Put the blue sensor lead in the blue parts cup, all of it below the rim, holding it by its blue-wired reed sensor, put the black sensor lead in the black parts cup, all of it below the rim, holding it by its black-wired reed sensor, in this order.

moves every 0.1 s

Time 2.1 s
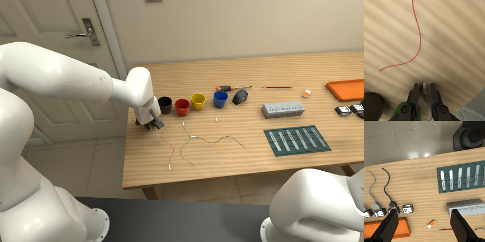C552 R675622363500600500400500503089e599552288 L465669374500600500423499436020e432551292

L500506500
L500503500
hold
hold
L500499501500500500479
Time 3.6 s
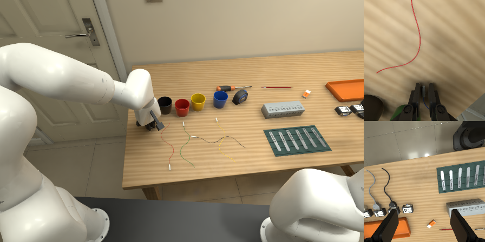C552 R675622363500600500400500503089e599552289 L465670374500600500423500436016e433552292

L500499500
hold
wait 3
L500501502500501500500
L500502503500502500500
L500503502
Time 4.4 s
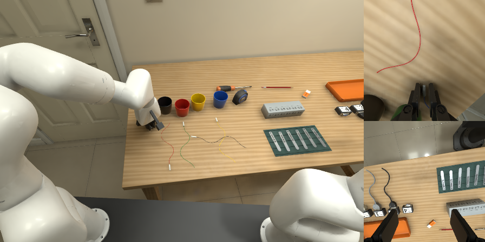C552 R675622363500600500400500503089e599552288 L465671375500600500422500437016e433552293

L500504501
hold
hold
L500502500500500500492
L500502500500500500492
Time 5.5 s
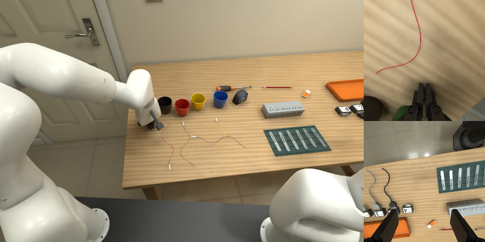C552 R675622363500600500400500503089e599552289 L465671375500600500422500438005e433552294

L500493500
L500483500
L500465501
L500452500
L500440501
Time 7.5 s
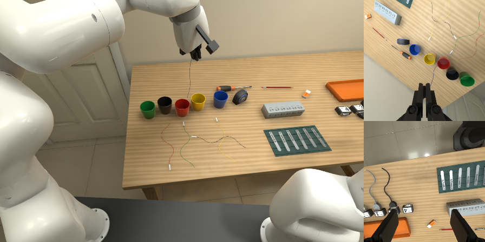C552 R675622363500600500400500503089e599552288 L513592394522595523425531441005e440554295

L565501516510500492500
L558501516509500492500
L549501515508500492500
L538501516507500493500
L529501514505500495500
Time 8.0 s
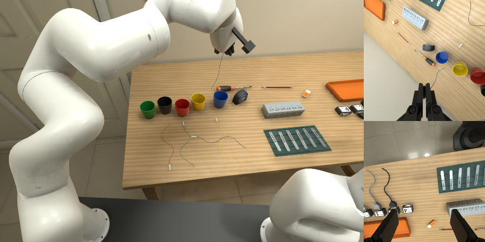C552 R675622363500600500400500503089e599552288 L545593403535586537431551448005e454562302

L522501511504500496500
L515500507
L509500504502500499500
hold
hold
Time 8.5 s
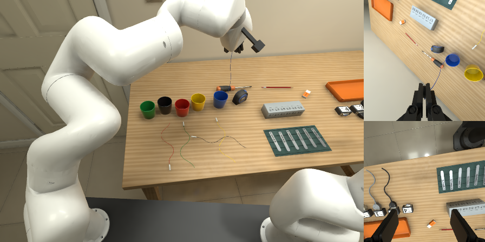C552 R675622363500600500400500503089e599552289 L552593407538583541433555450005e458566306

hold
L500499500
hold
hold
hold
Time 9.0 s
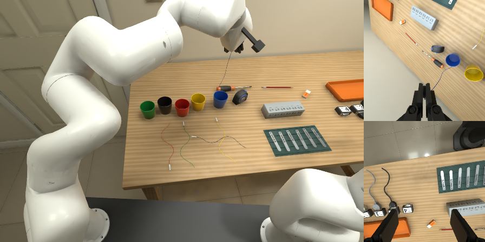C552 R675622363500600500400500503089e599552289 L552593407538583541433555450005e458566306

hold
hold
hold
hold
hold
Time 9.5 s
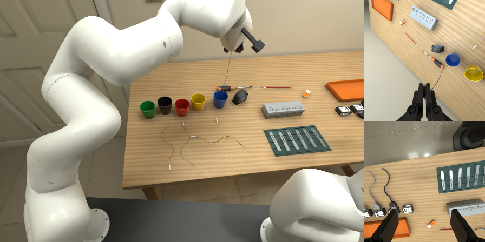C552 R675622363500600500400500503089e599552289 L552593407538583541433555450005e458566306

L500510501
L500522502
L501533502
L498534497
L483533478499500501500
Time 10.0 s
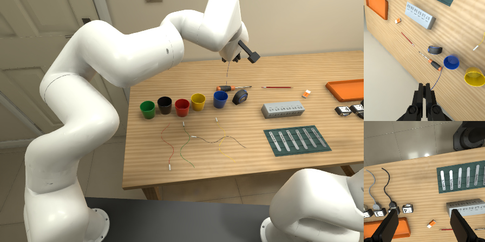C552 R675622363500600500400500503089e599552288 L552605407537583541433555450005e457565304

L473532464497500502500
L497528482496500503500e501497491
L529532510495500505500
L541535521494500506500
R499500500 L531528519496500504500
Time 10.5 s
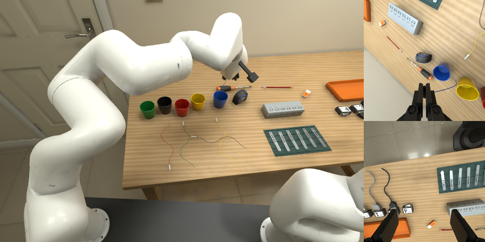C552 R675623363500600500400500503089e599552289 L556622403532588534429546446005e463570305

L510525508497500503500
R501501499 L491531493496500503500
L476528493497500503500
L473526501497500503500
L486530510496500504500
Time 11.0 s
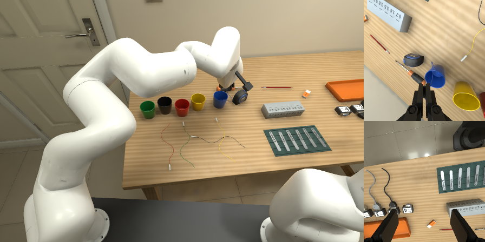C552 R675622363500600500400500503089e599552289 L553634403527592530427540444005e464572308

L505531515495500504500
L512527511495500504500
R500500500 L504524509496500504500
L489522508497500503500
L480525505498500502500
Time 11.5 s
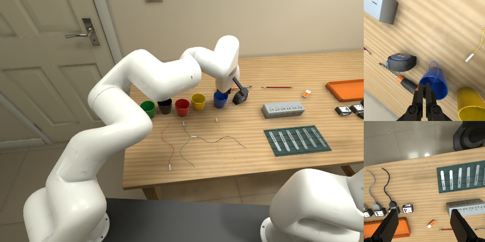C552 R675622363500600500400500503089e599552288 L553649409520595522425529441005e469585317

L484525506
R500499500 L497525505500500500500
L504524502
L502516503
L502508505
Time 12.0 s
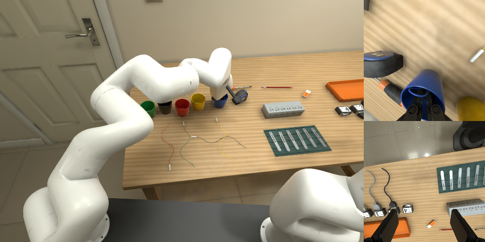C552 R675622363500600500400500503089e599552288 L548663412519596521424527441005e469587319

L502508502
L501508499
hold
hold
L500501500
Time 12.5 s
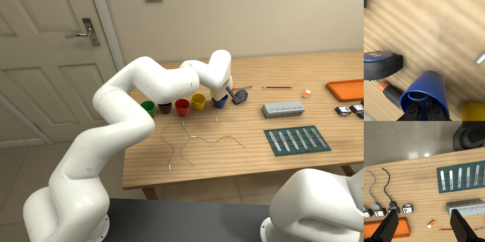C552 R675622363500600500400500503089e599552288 L549665412519596521424528441005e469589320

L499498500e503500497
L496483497
L493466496
L484456513
L476460527
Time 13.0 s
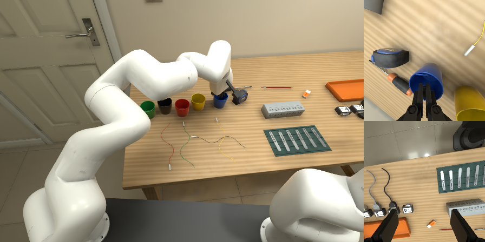C552 R675622363500600500400500503089e599552289 L546653413520596521424529441005e467583318

L479471524
L494481507
L509501492
L512518487
L513529481
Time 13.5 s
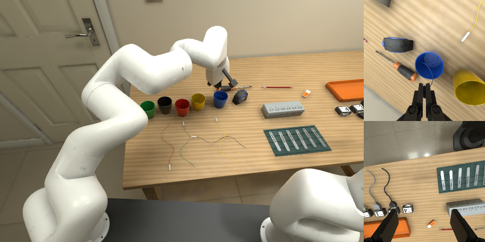C552 R675622363500600500400500503089e599552288 L543648416519596520424527441005e466584320

L515529478500500500500
L514527489
L510529502
L506526507
L505517505
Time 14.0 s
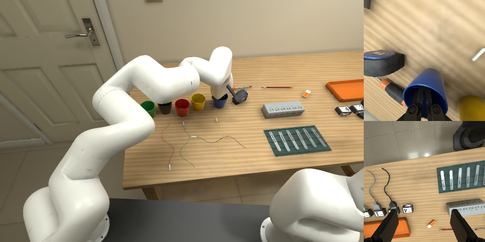C552 R675622363500600500400500503089e599552288 L549662412518596520424526440005e470589320

L504507503
hold
hold
hold
hold
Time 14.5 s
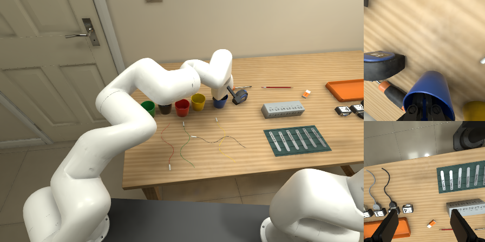C552 R675622363500600500400500503089e599552288 L550665413519596520424527441005e470591321

L499501499500500500510
L500500500500500500507
L500499500
hold
hold
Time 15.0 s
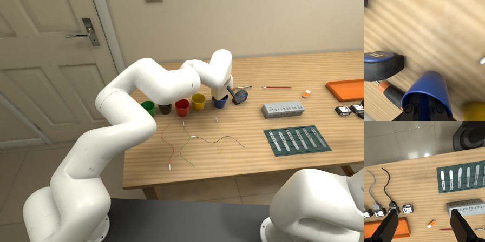C552 R675622363500600500400500503089e599552289 L550665413519596520424527441013e470591320

L499492499
L497483497
L493468492499497500500
L487460484496493501507e493473484
L478465471495490501500
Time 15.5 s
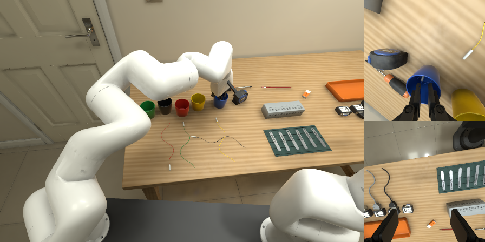C552 R675622363500600500400500503089e599552289 L546653409518597519427526436015e468583316

R500500500 L471479458494488501500
L465497450493485502500
L463503449493483503500
L464510448492483503500
L465517450492482504500
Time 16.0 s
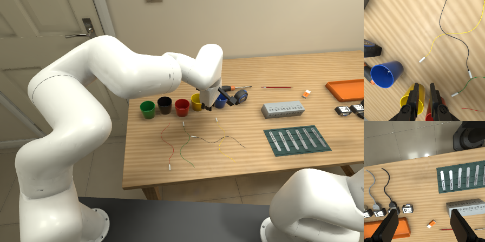C552 R675622363500600500400500503089e599552289 L531649387512598513445517419020e455561299

L466523452493482504500
L470528455494483504500
L476532466494484504500
L484532477494485504500
L492524488496488503500
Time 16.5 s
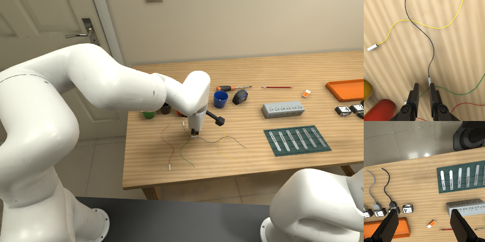C552 R675622363500600500400500503089e599552289 L515664364503600503475503403020e449556292

L497517494497491503500
L500508499498495502500
hold
hold
hold
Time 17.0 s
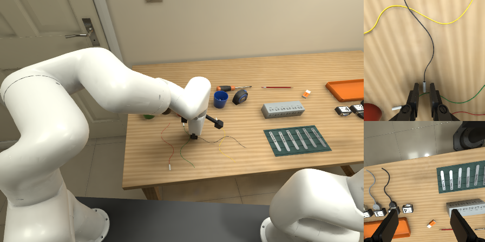C552 R675622363500600500400500503089e599552289 L515669362500600500484500401020e452558293

L500504500500499500500e504501497
L500507499500498500500
L500508499
L500505501
hold
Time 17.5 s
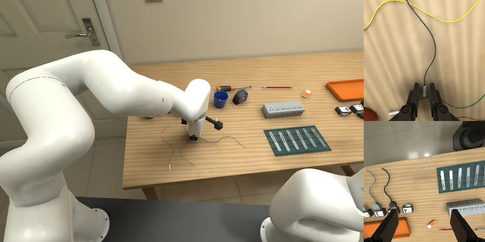C552 R675622363500600500400500503089e599552289 L515671362500600500485500401020e454559293

hold
L500501499500500500480
hold
hold
hold
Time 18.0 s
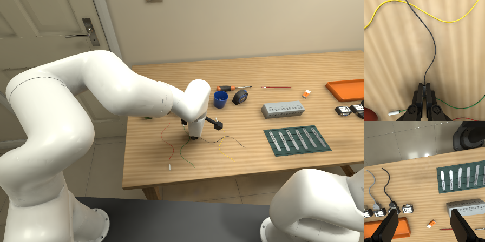C552 R675622363500600500400500503089e599552289 L515671362500600500485500401005e453558293

hold
hold
L500493500
L500483500
L501464501
L500451501
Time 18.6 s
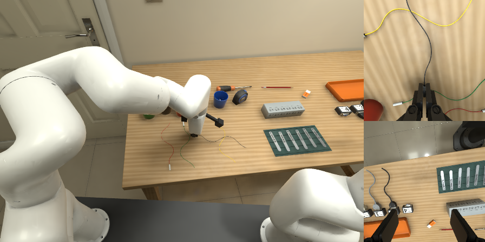C552 R675622363500600500400500503089e599552288 L514664362500600500485500401005e450556292

L501439501
L500436500
L499434500
L498434502
L494434507
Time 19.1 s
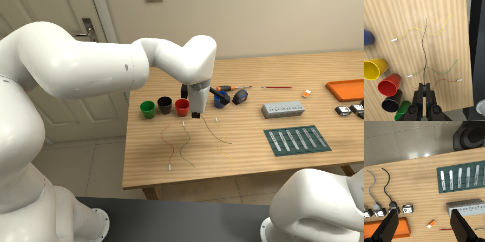C552 R675622363500600500400500503089e599552289 L514634362500600500485500401005e439552287

L489434512
L482437519
L477443524
L469455532
L462464539
